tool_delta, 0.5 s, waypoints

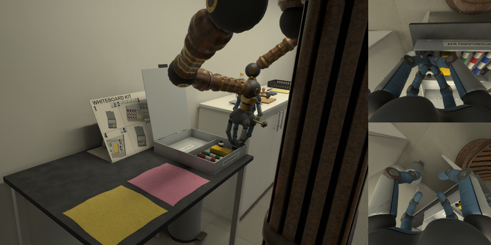R 381 433 1505, 0 100 0, -63 -1 -78, 70, tips 0 -45 179, 44 0 178, 0 44 179, -45 0 179. L 290 488 1289, -12 99 12, 12 13 -98, 12, tips 0 15 179, 15 0 179, 0 -16 179, -16 0 179. Base. Camera 560, 2 30 95, 100 -6 0

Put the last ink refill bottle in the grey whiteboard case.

R500500500500500500501t500501500i500500500m500500500r500500500 L500500507493507500488t500492496i487499493m499513493r512500493 B500500500
